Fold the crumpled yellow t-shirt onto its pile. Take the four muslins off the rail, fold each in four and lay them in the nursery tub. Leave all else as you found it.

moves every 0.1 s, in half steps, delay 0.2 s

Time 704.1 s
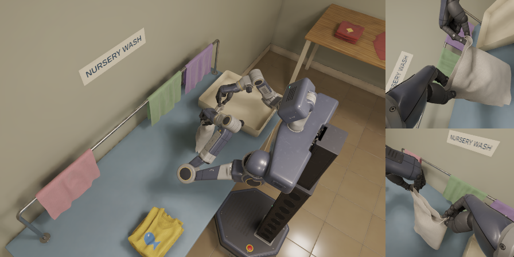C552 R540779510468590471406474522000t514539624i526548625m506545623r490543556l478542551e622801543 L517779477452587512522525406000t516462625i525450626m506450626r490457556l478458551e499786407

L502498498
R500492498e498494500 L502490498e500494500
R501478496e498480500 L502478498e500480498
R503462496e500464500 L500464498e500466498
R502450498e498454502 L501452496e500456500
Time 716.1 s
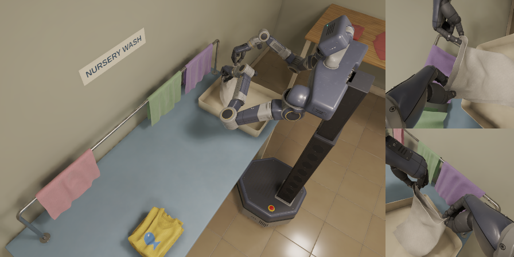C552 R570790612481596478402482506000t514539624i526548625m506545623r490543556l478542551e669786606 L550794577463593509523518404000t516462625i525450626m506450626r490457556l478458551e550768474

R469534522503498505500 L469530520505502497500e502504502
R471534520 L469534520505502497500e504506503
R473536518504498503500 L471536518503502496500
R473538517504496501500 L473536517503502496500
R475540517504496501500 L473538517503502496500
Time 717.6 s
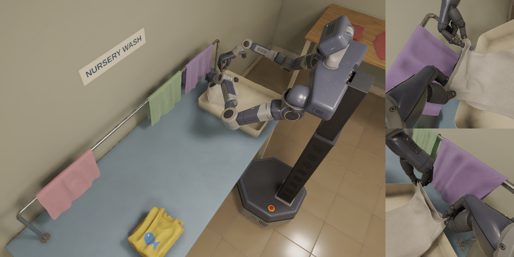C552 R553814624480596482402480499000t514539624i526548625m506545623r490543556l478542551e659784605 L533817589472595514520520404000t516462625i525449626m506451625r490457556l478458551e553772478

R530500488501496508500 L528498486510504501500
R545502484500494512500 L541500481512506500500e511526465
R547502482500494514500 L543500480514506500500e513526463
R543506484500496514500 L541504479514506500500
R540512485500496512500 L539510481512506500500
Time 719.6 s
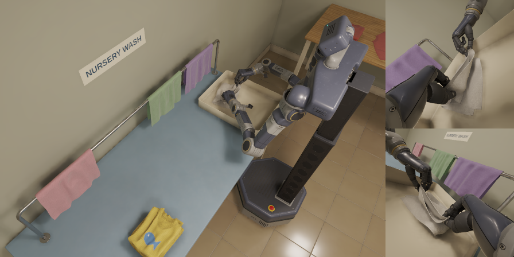C552 R583839613451584477415448488000t514539624i526549625m506545623r490543556l478542551e682806575 L562841578476584550506552415000t517462625i525449626m506451625r490457556l478458551e584801454

hold
hold
hold
hold
L500498498
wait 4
R505500493502506502500 L506502489502494498500
R510500487503512505500 L511504479505488497500
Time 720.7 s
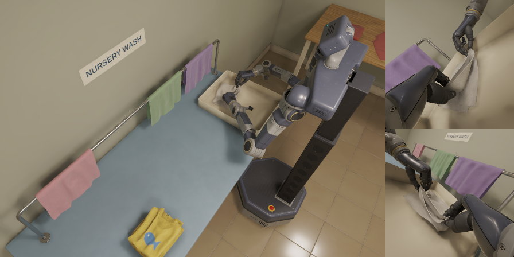C552 R583840613451584477416448488000t514540624i526549625m506545623r490543556l478542551e682806575 L563842578476583550506552415000t517462625i525449626m506451625r490457556l478458551e584802454

R512500484503514506500 L515504476505486497500
R512500486503512505500 L515500480505486497500
R507500491504508503500 L508498489504490499500
hold
hold
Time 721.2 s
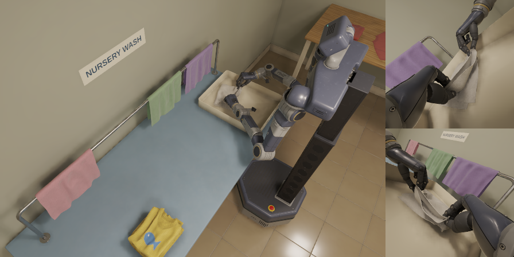C552 R585840610446583484417445495000t514540624i526549625m506545623r490543556l478542551e683809563 L565843574473582550517555418000t517462625i525449626m506451625r490457556l478458551e602807452

hold
hold
hold
hold
R502496500t502511496i496494498m500500499r500500501 L503498496t500486495i497508497m500503497r500500501
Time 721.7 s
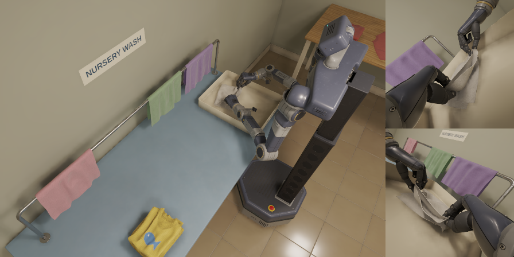C552 R585840610446583485417444496000t514540624i526549625m506545623r490543556l478542551e683809563 L565843574472582550517555419000t517462625i525449626m506451625r490457556l478458551e602807452

R504496499t501497499i499507501m501514502r500499502l500499501 L503496496t499501498i499494500m500490500r500501502l501502502
R506496499t501480500i499522501m501526503r500499505l500499504 L503494494t498518500i501479501m500480501r500501505l500501504
R506496497t501475501i499527500m501527502r500498505l501498505 L503494492t498524500i499475499m500476501r500502505l500502505
R506494497t500479500i499524497m500523500 L503496494t499521500i499479499m500479500
Rt500490500i499513498m500511500r500500502l500500502 L505496495r500500502l500500502
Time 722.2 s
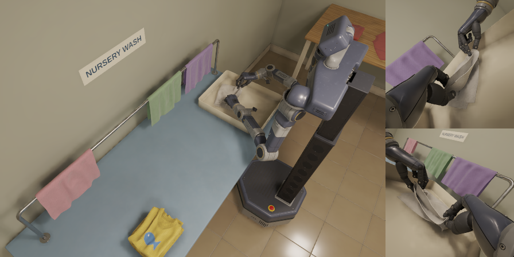C552 R586840610446583485417444496019t515529624i525562628m507564626r490542560l478541554e683809562 L565842573472582550517555419020t515471625i525436627m506436626r490458560l478460554e602807451

R505496497i499504499r500500502l500500502 L505496495t500503500m500495500r500500502l501500502
R505494497r500500502 L503496494r500500502
R505494497r500500502l500500502 L503494494r500500502l501500502
R506496497r500500502 L503494494r500500502l500500502
R506496499i500499501 L505496495
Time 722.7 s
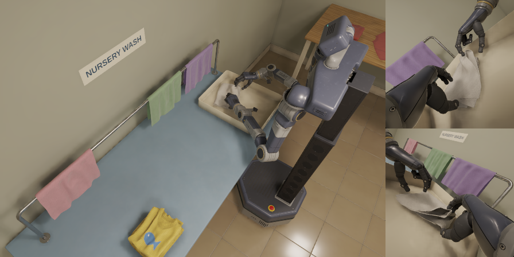C552 R587838610446583485417445496051t515514625i524580625m507579626r490541564l478540558e683809561 L566841572472582550517556419050t515486624i524421625m506421625r490459564l479461558e602807450

R504496499r500499501 L503496494r500501501
Rr500499501l501499501 L503498496r500501501
Ri500499500
hold
Rm499500500
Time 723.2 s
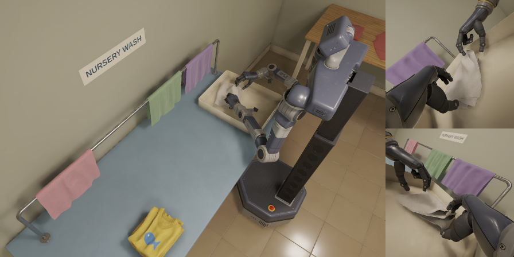C552 R588838609446583485417445496050t515514625i524579626m507579626r490540566l479539560e683810561 L566841571472582550517555419050t515486625i524421625m506421625r490460566l478461560e603807449

Ri499501500m498500500
Ri498507500m498495500
Ri498506500
Ri498505500m499495500
Rm500497500
Ri499502500
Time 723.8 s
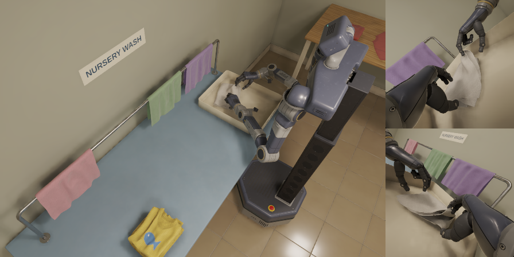C552 R588838609446583485417445496051t515514625i522585626m504575626r490540566l479539560e683810561 L566841571472582550517555419050t515486625i524421625m506421625r490460566l478461560e603807449

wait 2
Ri500501501
hold
Ri500502500
Ri500504500
hold
R502498498t500497500i501500500m500503500 Lt500501500
R508480497t500491500i503497499m502516500 L505480495t500509500i500491500m500491500
R516452498 L510452487
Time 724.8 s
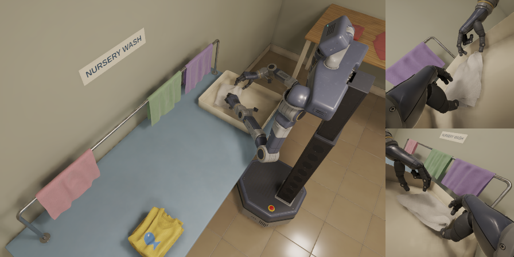C552 R588838609446583485417445496053t515514625i521592627m504573626r490540566l479539560e683810561 L566841571472582550517555419050t515486625i524421625m506421625r490460566l478461560e603807449

R518440499502498500500 L506440483500502502500
R514444500506496501500 L502444484499506504500
R507454505514490504500 L491452481499510508500
R505462507520484505500 L475456474496516512500
R503468506523480505500 L462460468496520516500
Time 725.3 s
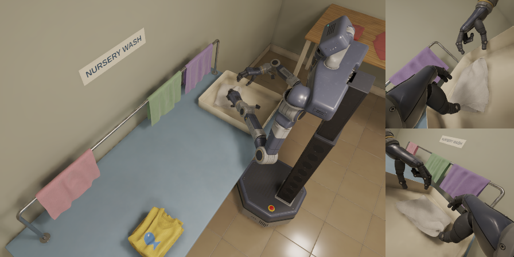C552 R591826610445583487417444492068t515505625i524589626m506588626r490540566l479539560e683809561 L567828568472582551513556418068t515494625i524412625m506412625r490460566l478461560e595803443

R503472506525480506500 L455462461498522518500
R503474506525480506500 L453466459498520518500
R503476506523480505500 L457470464498520516500
R503480506523482507500e509490534 L462476470498520516500
R503484508523482509500 L469482476500522518500
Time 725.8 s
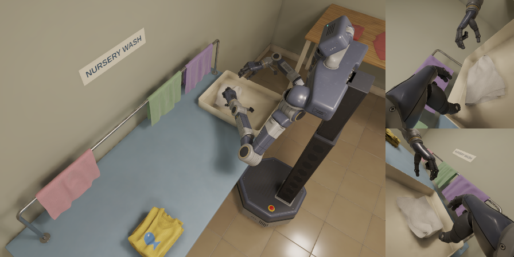C552 R592817612443582496424445464068t515505625i524589626m506588626r490540566l479539560e684808570 L556818559469579553489553416068t515495625i524412625m506412625r490460566l478461560e567779432

R505486511523482511500 L474484480501522518500
R503486510522482513500 L476486483501520518500
R502488512522482513500 L478488483503520521500
R503490510522480513500 L480490483503522521500
R501490510522480513500 L484490486503522519500
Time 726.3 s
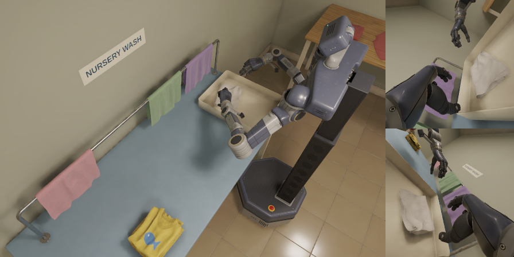C552 R592813616435576503438449440068t515505625i524589626m506588626r490540566l479539560e685805577 L547813553467573560464549421068t515495625i524412625m506412625r490460566l478461560e556759430

R500492512522482513500 L485492490503522519500
R500494514522482515500 L485494492503522519500
R498496514522482515500 L489496494501520518500
R499498510517488510500 L494498497502514514500
L498500498501506506500
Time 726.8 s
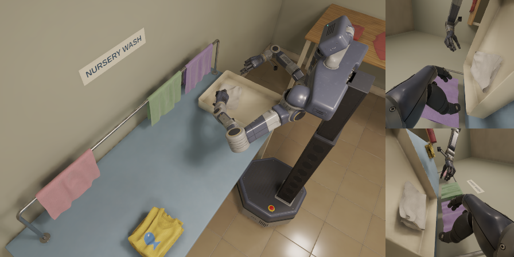C552 R591811619425565505458458420068t515505625i524589626m506588626r490540566l479539560e685803583 L542811550468565569439542433068t515495625i524412625m506412625r490460566l478461560e552750432

hold
hold
L502498498500500500500
R502500500500498500500
hold
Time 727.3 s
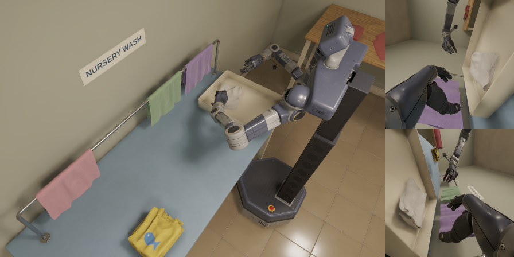C552 R591811620422563506462461416068t515505625i524589626m506588626r490540566l479539560e685802584 L542811550469563571434540436068t515495625i524412625m506412625r490460566l478461560e551749433

R502498498500500500500 L502498502
hold
hold
L502500498
B502505500
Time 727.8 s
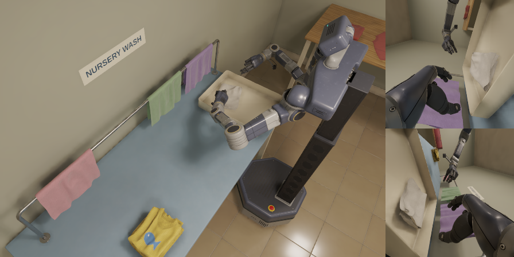C552 R591811620422563506462461416068t515505625i524589626m506588626r490540566l479539560e685802584 L542811551469563571434540436068t515495625i524412625m506412625r490460566l478461560e551749433

B505517500
B509530500
B510535500
B508529500
B505514500
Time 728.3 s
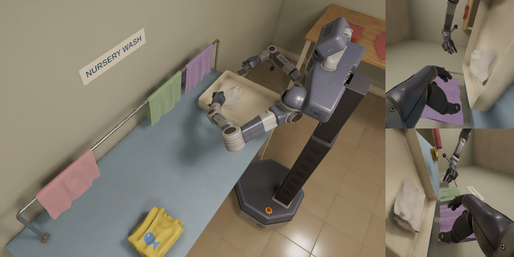C552 R582811614422563505462461416068t515505625i524589626m506588626r490540566l479539560e675802577 L533811544469563571434540436068t515495625i524412625m506412625r490460566l478461560e542750426

B508502500
B518498501
B530499501
B539500501
B543502502
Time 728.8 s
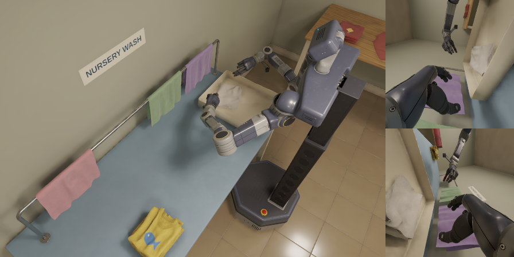C552 R575810616422562506462460416069t515505625i524589626m506588626r490540566l479539560e666802580 L526810546468563571434539436068t515495625i524412625m506412625r490460566l478461560e533750428

R491500495 B542502502
B535501501
B523501501
B510500500
hold
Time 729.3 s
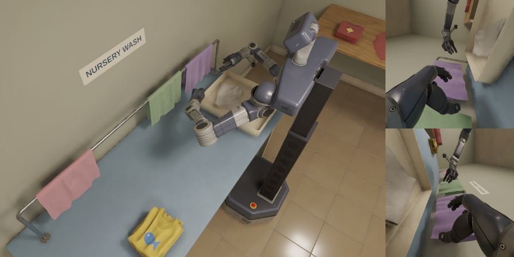C552 R554811626423563505463461416069t515505625i524589626m506588626r490540566l479539560e649802590 L505811556469563571435540435068t515495625i524412625m506412625r490460566l478461560e517749438

hold
hold
hold
hold
hold
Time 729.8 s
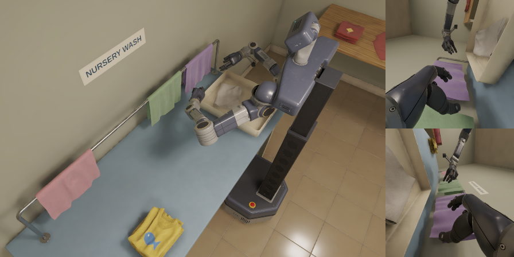C552 R555811626422563505463461416069t515505625i524589626m506588626r490540566l479539560e649802591 L506811556468563571435540435068t515495625i524412625m506412625r490460566l478461560e517750438

hold
hold
hold
R495508503502496502500 L498514516502506502500t500497500i500503500m500503500
R489518507502492502500 L495528534503510506500t501496500i500502500m500502500
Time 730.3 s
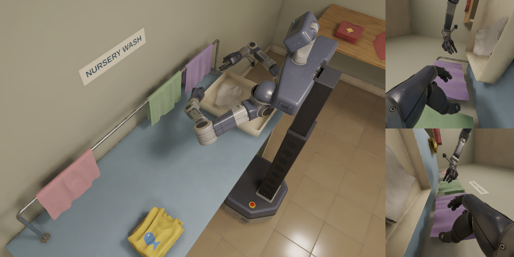C552 R555811626422563505463461416069t515505625i524589626m506588626r490540566l479539560e649802591 L506811556468563571435540436068t515495625i524412625m506412625r490460566l478461560e517750438

R485522508502490502500 L493530539503512508500t500498500i500502500m500502500
R483522508504490503500 L491528537503512508500t500496500i500502500m500503500
R481520507504490503500 L491526535505512507500t500501500i500501500m500501500
R479518507502492502500 L489524535505512507500t500501500
R477518509501492504500 L487522537503512506500
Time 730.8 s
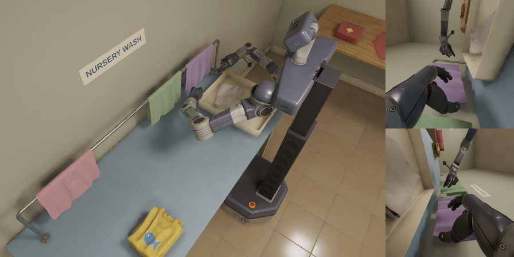C552 R550816628421561499471462412069t515505625i524589626m506588626r490540566l479539560e645799597 L504819566473559576426537445060t515490625i524415625m506415626r490460566l478461560e514756451

R475518509503490505500 L485522536503510506500
R473516508504492503500 L485520536503508506500
R471516508502496500500 L485518536503508506500
R467516507502498500500 L483518536
R461514507 L479516537
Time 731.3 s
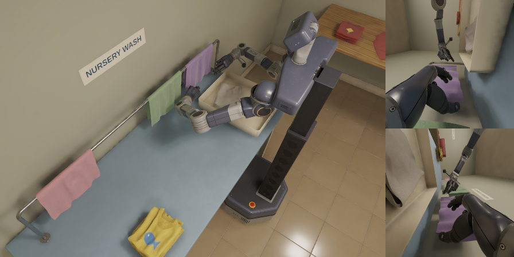C552 R542822631420559495479463410069t515505625i524589626m506588626r490540566l479539560e637794604 L500825577477555580418534453062t515492625i524415625m506415626r490460566l478461560e513762466

R457514506 L477514537
R457514506 L479512535
R473508504 L487506520
hold
R503496496
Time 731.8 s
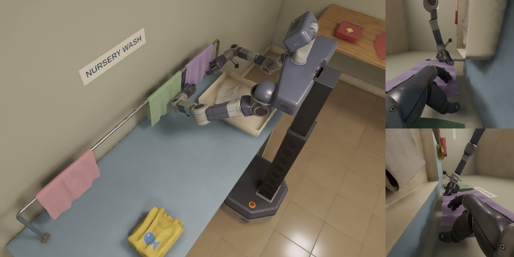C552 R531826633419559494479463409069t515505625i524589626m506588626r490540566l479539560e627789608 L494829587477555581418534454062t515492625i524415625m506415626r490460566l478461560e514765480

hold
hold
hold
hold
hold
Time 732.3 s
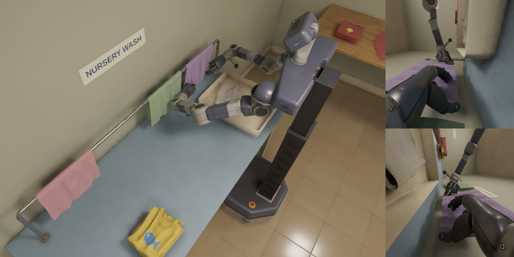C552 R531825633419559495479463409069t515505625i524589626m506588626r490540566l479539560e627789608 L494829586477554581418534454062t515492625i524415625m506415626r490460566l478461560e514765480

hold
hold
hold
hold
hold
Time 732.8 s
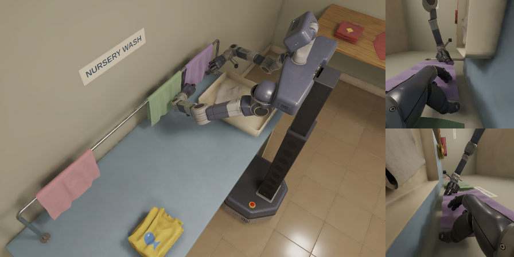C552 R531825633419559495479463409069t515505625i524589626m506588626r490540566l479539560e627789608 L494829586477554581418534454062t515492625i524415625m506415626r490460566l478461560e514765480

hold
hold
hold
hold
Rt500504500i500496500m500495500 Lt500496500i500505500m500505500
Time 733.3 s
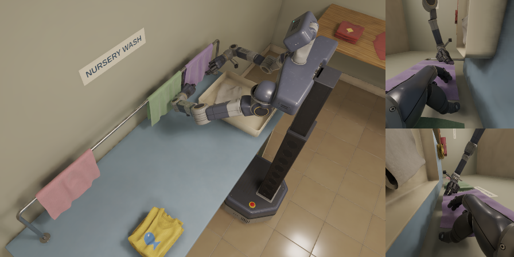C552 R531825633419559495479463409069t515505625i524589626m506588626r490540566l479539560e627789608 L494829586477554581418534454062t515492625i524415625m506415626r490460566l478461560e514765480

hold
Rt500504500i500496500m500495500 Lt500496500i500505500m500505500
Rt500504500i500496500m500495500 Lt500496500i500505500m500505500
Rt500504500i500496500m500495500 Lt500496500i500505500m500505500
Rt500504500i500495500m500495500 Lt500496500i500505500m500506500
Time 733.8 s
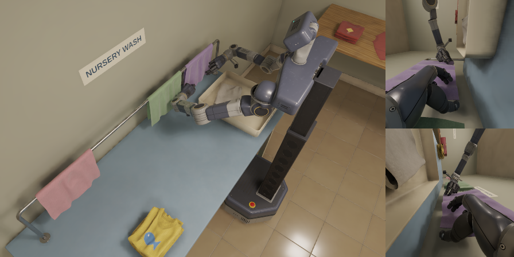C552 R531825633419559495479463409058t515509625i524584626m506582626r490540566l479539560e627789608 L494829586477554581418534454051t515487625i524421626m506421626r490460566l478461560e514765480

Rt500504500i500496500m500494500 Lt500496500i500505500m500505500
Rt500504500i500495500m500494500 Lt500496500i500505500m500506500
Rt500504500i500495500m500494500 Lt500495500i500506500m500506500
Rt500504500i500494500m500494500 Lt500495500i500506500m500506500
Rt500504500i500494500m500494500 Lt500495500i500506500m500506500
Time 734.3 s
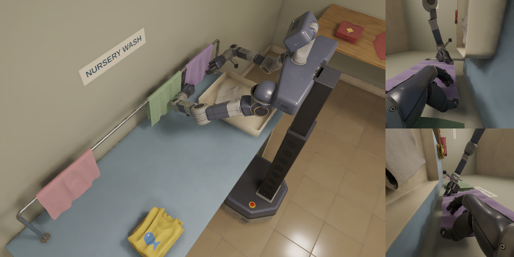C552 R531825633419559495479463409044t515516625i524576626m506573626r490540566l479539560e627789608 L494829586477554581418534454036t515481625i524430626m506430626r490460566l478461560e514765480

Rt499505500i500494500m500494500 Lt500495500i500506500m500506500
Rt499505500i500494500m500494500 Lt500495500i500506500m500506500
Rt500505500i500494500m500494500 Lt500494500i500506500m500506500
Rt500505500i500494500m500494500 Lt500494500i500506500m500506500
Rt500506500i500494500m500494500 Lt500494500i500506500m500506500
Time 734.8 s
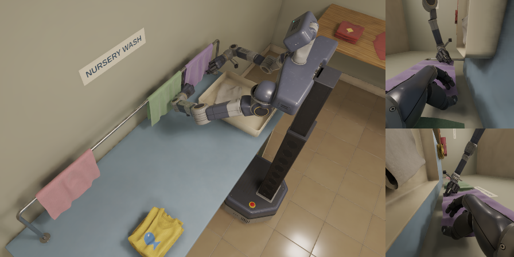C552 R531825633419559495479463409027t515522625i524566626m506563626r490540566l479539560e627789608 L494829586477554581418534454019t515473625i524439626m506440626r490460566l478461560e514765480

Rt500506500i500494500m500494500 Lt500494500i500506500m500506500
Rt500506500i500494500m500494500 Lt500494500i500506500m500506500
Rt500506500i500493500m500494500 Lt500494499i500507499m500506499
Rt500506499i500493499m500494499 Lt500494499i499507498m500506499
Rt500506499i500493499m500494499 Lt500494500
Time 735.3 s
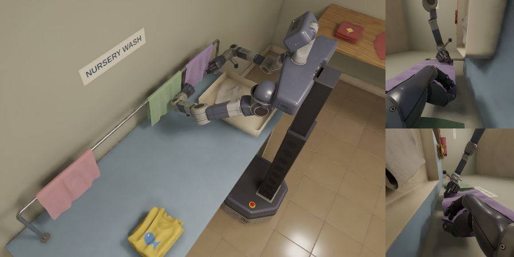C552 R531825633419559495479463409009t515531625i524557626m506554626r490540566l479539560e627789608 L494829586477554581418534454001t515464625i524449626m506449626r490460566l478461560e514765480

Rt500505500i500494500m500495500
Rt500504500i500495499 Lt500492497i499503499m499505497r500500499
Rt500505500 Lt501485494i498507497m499510495r500500497l501500497
Rt500507499i500497499 Lt501479492i497510496m498512494
Rt501509498i499497499m500495498 Lr500500497
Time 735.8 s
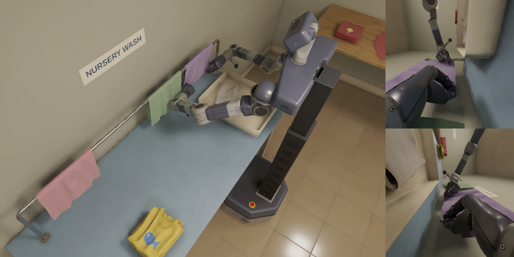C552 R531825633419559495479463409000t515535625i524547625m506549626r490540566l479539560e627789608 L494829586477554581418534454000t515464625i524452625m507450626r490460565l479461559e514765480

Rt501516495i498494498m499492496r500500497l500500498 Lr500500497l501500497
Rt502522492i496491496m498489494 Lr500500497
Rr500500497l501500497 Lr500500497l500500498
Rm500490494r500500497 Lr500500497l500500498
Rr500500497l501501497 L502498500l500500498
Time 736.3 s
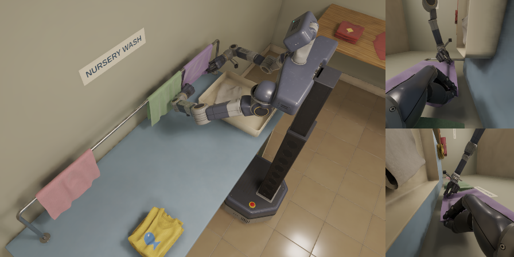C552 R531825633419559495479463409000t514537625i523548625m503547626r490540563l479539557e627789608 L494829587477554581418534454000t516460624i525453625m503453625r490460560l479461555e514765480

R500498498r500500497 Lt501483493r500499498l500499498
Rr500500497l500500498
R501498496r500501497l500500498 Ll500499499
Rl500500498 Lr499499499l500499499
Rl500501498
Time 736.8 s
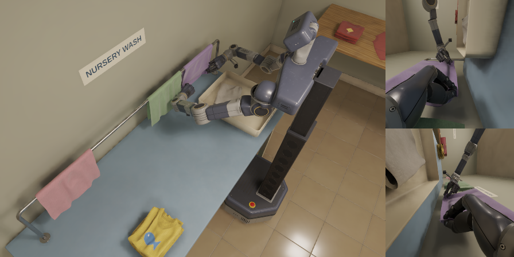C552 R531825633419559495479463409000t514537625i523548625m505548626r490540559l479540553e627789608 L494829587477554581418534454000t516460624i525453625m503454625r491459557l479460552e514765480

Rr499501498 Lr500499499l500499499
Rl500501499 Lr500498499
Rr500501499l500501499 L502498500
Rr500502499
hold
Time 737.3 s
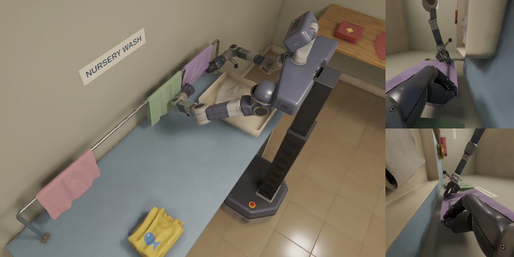C552 R531826633419559495479463409000t514537625i523548625m505548626r490542556l478541551e627789608 L494829587477554581418534454000t516460624i525453625m503454625r490457556l478458551e514765480

hold
hold
hold
hold
R516486488498504498500 L518484484499496496500
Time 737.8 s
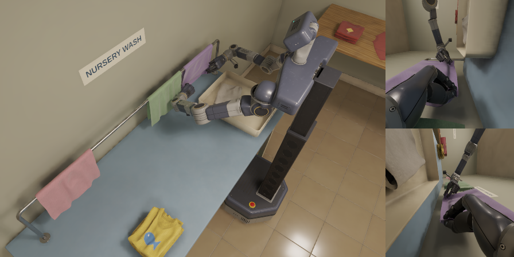C552 R531826633419559495479463409000t514537625i523548625m505548626r490543556l478541551e627789608 L494829587477554581418534454000t516460624i525453625m503454625r490457556l478458551e515765480

R529474478496508497500e547528480 L536468473497490494500
R538470475496508497500 L541460465495488493500
R538470475498508498500 L543462466495488491500e490470442
R534472476498510498500 L541464469495490491500
R531472478496510497500 L538466471495490491500
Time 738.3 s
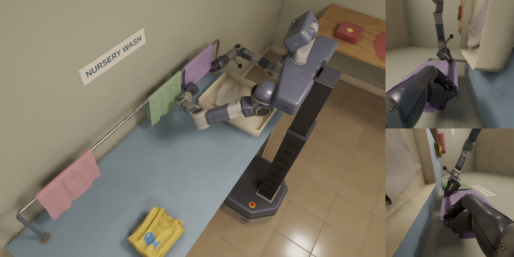C552 R538820628421561499473462411000t514537625i523548625m505548626r490543556l478541551e638796602 L502821581474558577424537446000t516460624i525453625m503454625r490457556l478458551e512760465

R533470478496508497500 L538464471497488494500
R533472478496508497500 L538466471497490494500
R520484487 L525478481
R507494495 L509494493498498498500
hold
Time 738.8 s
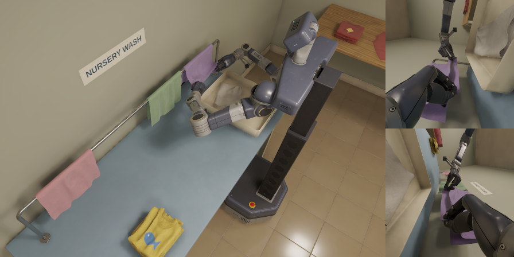C552 R546813623422563503465461415000t514537625i523548625m505548626r490543556l478541551e645801593 L511813573471563572432539438000t516459624i525453625m503454625r490457556l478458551e513755453

hold
hold
hold
R504498499 L503496496
hold
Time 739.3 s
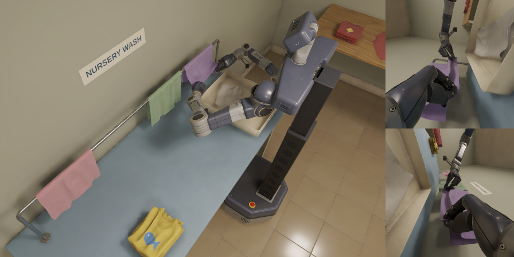C552 R546813623422563503465461415000t514537625i523548625m505548626r490543556l478541551e645801593 L511814574471563572432539438000t516459624i525453625m503454625r490457556l478458551e512755453

R504500501
hold
hold
hold
hold
